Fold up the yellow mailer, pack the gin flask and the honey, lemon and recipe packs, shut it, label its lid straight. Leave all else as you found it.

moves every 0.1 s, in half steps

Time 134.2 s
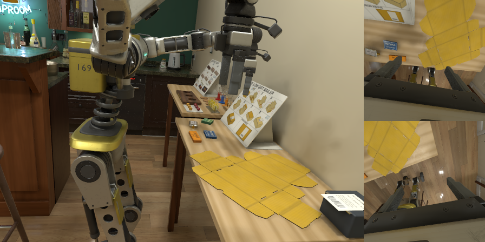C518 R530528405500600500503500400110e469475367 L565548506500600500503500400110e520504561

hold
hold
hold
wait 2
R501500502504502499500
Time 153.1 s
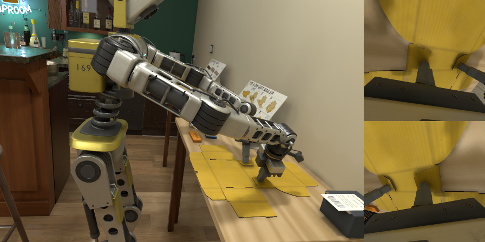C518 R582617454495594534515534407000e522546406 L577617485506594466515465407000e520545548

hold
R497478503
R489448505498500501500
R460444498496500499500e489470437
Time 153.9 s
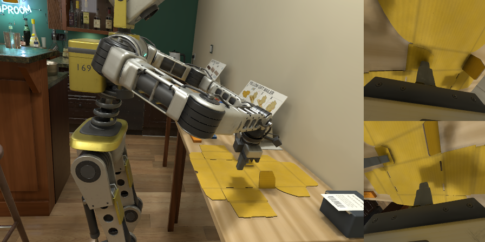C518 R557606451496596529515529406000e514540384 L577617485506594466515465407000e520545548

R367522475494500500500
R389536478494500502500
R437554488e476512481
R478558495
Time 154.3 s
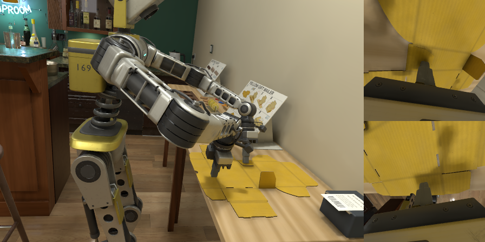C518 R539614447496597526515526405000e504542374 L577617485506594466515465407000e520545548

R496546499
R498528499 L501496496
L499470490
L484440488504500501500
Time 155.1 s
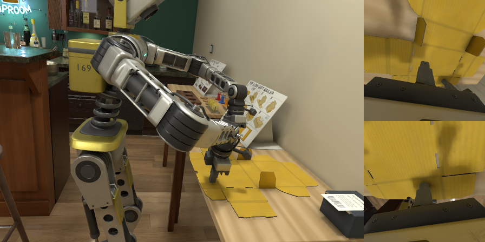C518 R538618447496596526515526405000e504544374 L558600488504598481516481403000e521533558

L391500564529500507500
L393510572526500505500e481480553
L396518575522500505500e477486554
L408526566516500504500e474498550
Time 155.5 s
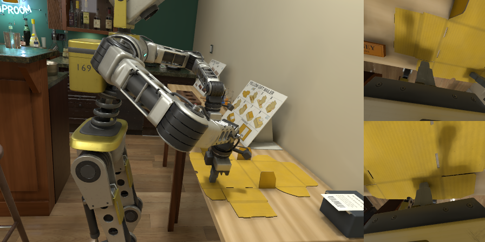C518 R538618447496596526515526405000e504544374 L538602501501600497516496401000e517529570

L432540547e477514537
L460548527e483520523
L483544513
L495530505
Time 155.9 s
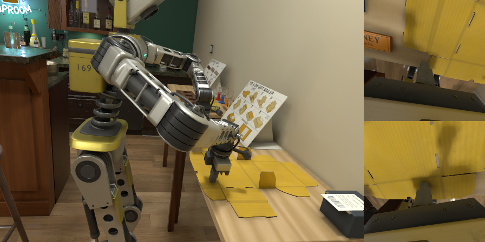C518 R538618447496596526515526405000e504544374 L528611508500600500516500401000e513533575

L500514500
hold
hold
hold
L503518497
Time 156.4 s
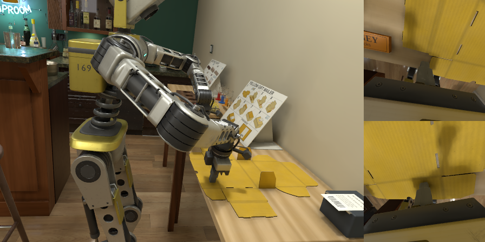C518 R538618447496596526515526405000e504544374 L528612508500600500516500401000e513534575

L505536495
L503538495
L500528494
L502514491
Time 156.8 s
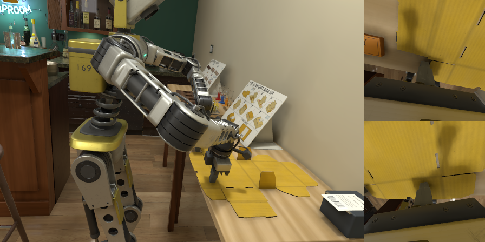C518 R538618447496596526515526405000e504544374 L529619507500600500516500401000e514538572

L503502489
L503492489
L502480493
L503468489
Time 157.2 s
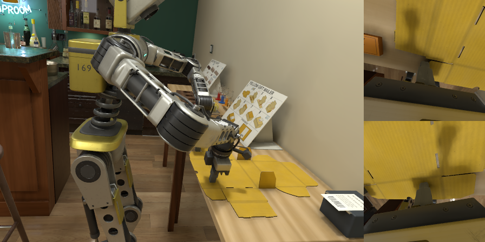C518 R538618447496596526515526405000e504544374 L529618506500600500516501401000e514537572

L504462484
L506460476
L506460467e515480479
L506466461e518482473
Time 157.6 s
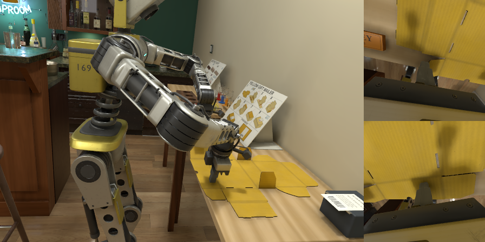C518 R538618447496597526515526405000e504544374 L530609503500600501516501401000e516533570

L509472454496500499500e517486471
L510484450489500499500e511498479
L509496448481500497500
L510506450472500495500
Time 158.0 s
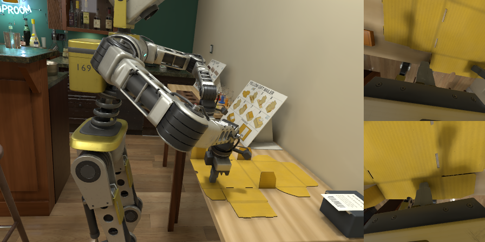C518 R538618447496596526515526405000e504544374 L531605493501600494516494402000e519532565

R499510498498498501500 L510508452467500494500
L507520457472500495500
L508530459476500496500
R500510500500500500500 L507540463481500497500
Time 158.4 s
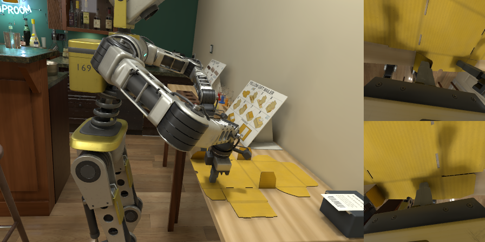C518 R538618447496597525515526405000e504544375 L533609483504596473516473405000e517539566

L507546471485500498500
L504542482491500498500
L501530489
L501516496
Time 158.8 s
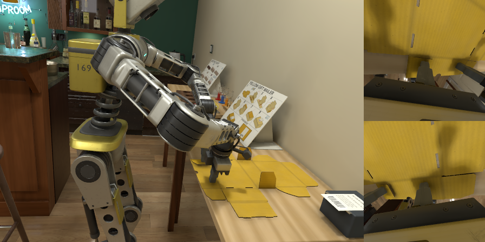C518 R538618447496597525515526405000e504544375 L533617479506594466515466407000e515545565

hold
L501508498
hold
R499504498
R503482487494500500500
R508458467487500499500
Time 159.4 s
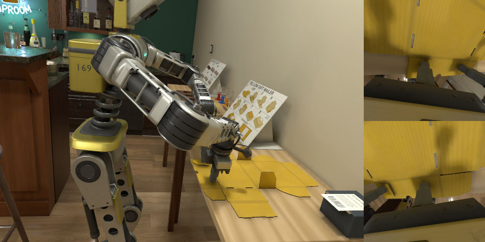C518 R539616445496597522516522404000e504543374 L533617478506594466515466407000e515545565

R517454425476500496500
R522474389468500496500
R522514380472500495500
R518546396481498497500e478494481
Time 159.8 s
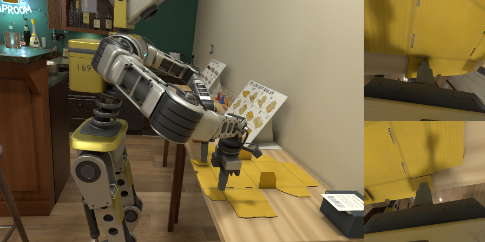C518 R542614423499600503516503401000e500538368 L534617478506594466515466407000e515545565

R510550437489498499500
R506532482496500499500
R500516506
R499502513
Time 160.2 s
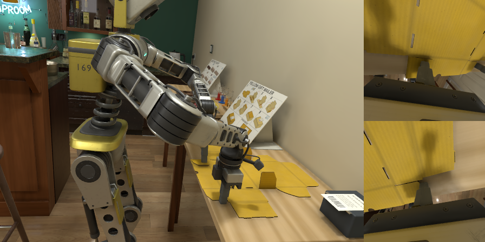C518 R543619419500600500516500401000e499538368 L534617478506594466515466407000e515545564

R499492511
R499480511
R498468515
R497462521
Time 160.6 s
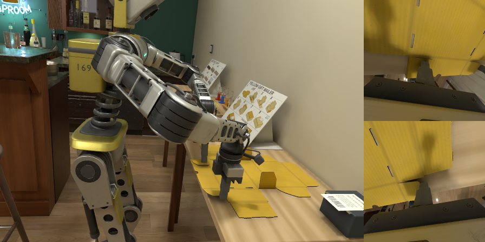C518 R543616419500600499516499401000e500537368 L534617478506594466515466407000e515545564

R497460528
R495462535
R493468543
R492476550504500501500
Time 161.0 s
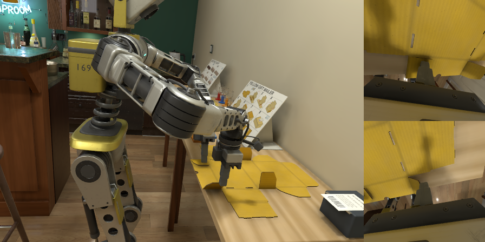C518 R542606426500600499516499401000e501535369 L534617478506594466515466407000e515545564

R492486554513500503500
R492498554522500505500
R492506550528500505500
R494510549532500504500e493508496
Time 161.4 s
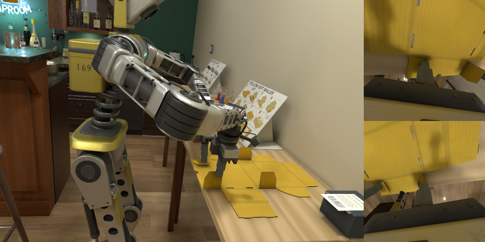C518 R540606437497599515516515402000e503537370 L534617478506594466515466407000e515545565

R493520545530500504500
R494530541524500504500
R495540535519500503500
R495544528515500502500
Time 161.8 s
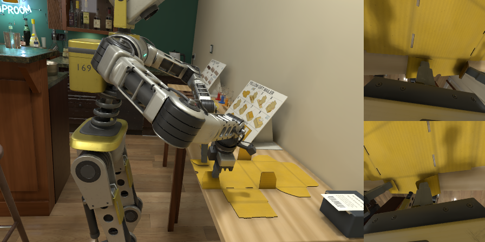C518 R539611444495595530515530406000e502541371 L534617478506594466515466407000e515545565

R497540519509500502500
R499532511
R499518504
hold
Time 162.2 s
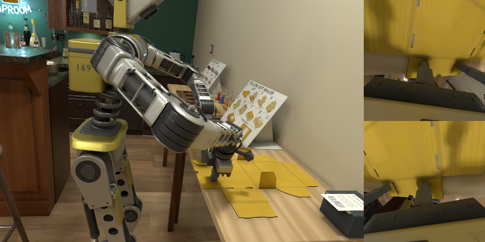C518 R539617447495594534515534407000e502544372 L534617478506594466515466407000e515545564

hold
L501478498
L504450493500506500500e511468501
L522436490502532491500e519452493
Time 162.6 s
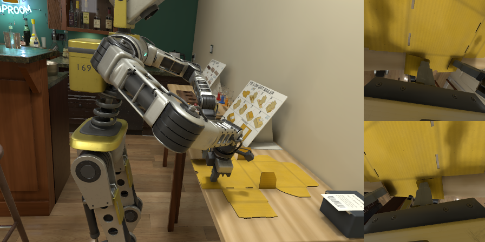C518 R539617447494594533515534407000e502544372 L534610477505594466511466407000e516542565

L537444490506562482540
L549462489508580475540
L553482488509586473540
L554494492509588473540
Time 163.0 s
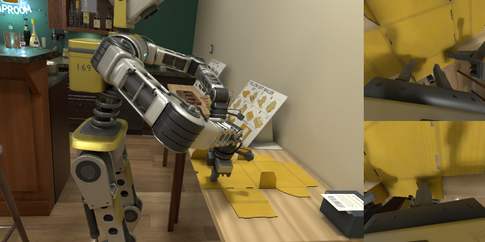C518 R539617447494594533515534407000e502544372 L544603475503595470451475416062e520534560

L551498491507590473535
L549508489507590473500e513494462
L546524486509588473500e511500456
L540550479508576475500e507520448
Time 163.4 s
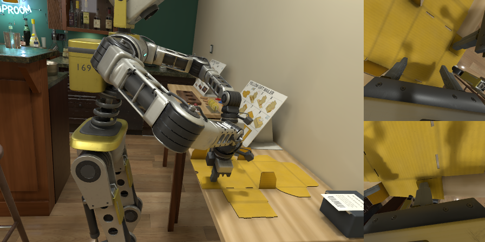C518 R539617447494594533515534407000e502544372 L555606472503596473407493463084e523534551

L530570473506560482500e502536444
L518562483503534489500
R499504502 L507542494
R499482504 L502530499499502498500
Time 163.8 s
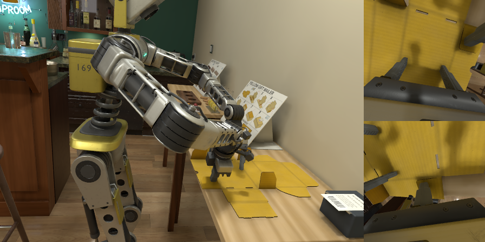C518 R539617447494594533515534407000e502544372 L558617469504597474401500483084e523540543

R498454507499494498500 L500524500
R499436502493474489500 L498520501
R501436496486450479540
R501448487480432472540e518464504
